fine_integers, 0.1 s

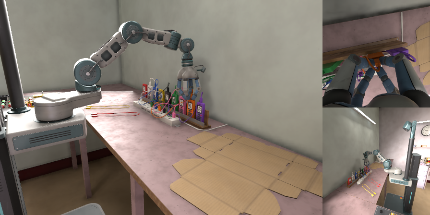R 686 -108 140, 1 -13 -99, -83 -55 7, 9, tips 0 -15 154, 22 0 157, 0 12 153, -17 0 155. Base. Camera -42 -921 416, 54 79 -30, 83 -56 1
68608,-10828,13954,26701,-14283,1010,874,0,-1549,15385,2247,0,15741,0,1224,15323,-1731,0,15546,0,0,0

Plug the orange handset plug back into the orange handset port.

68531,-11005,13545,26847,-14359,749,3162,0,-2809,15887,2526,0,15738,0,2342,15773,-2343,0,15727,-2,0,-2
